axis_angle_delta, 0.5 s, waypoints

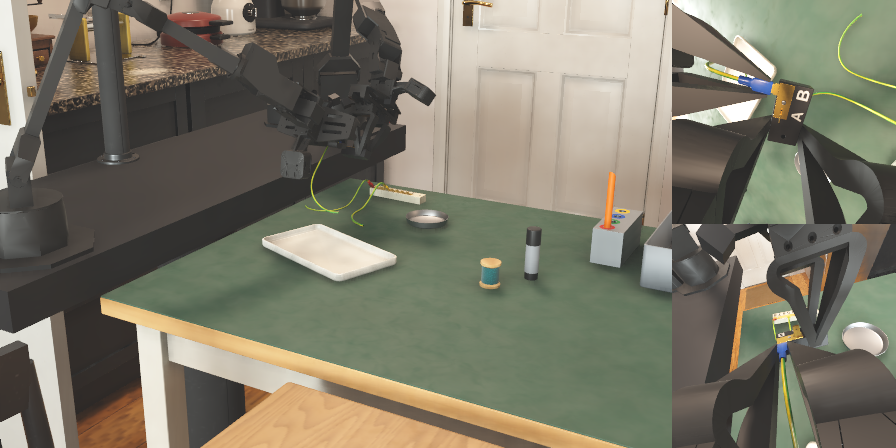R 330 35 145, 1 81 -58, 100 1 2, 9. L 364 65 132, 5 -50 -86, -1 86 -50, 24. Camera 1154 -1322 540, -50 81 -33, 85 52 -1

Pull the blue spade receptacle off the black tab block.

right position: -0.2 0.1 0.0; rotation: -0.10 -0.46 0.88 0.3; gripper: 0.0
left position: 0.1 -0.3 0.2; rotation: -0.05 -0.53 -0.85 8.9; gripper: 1.4
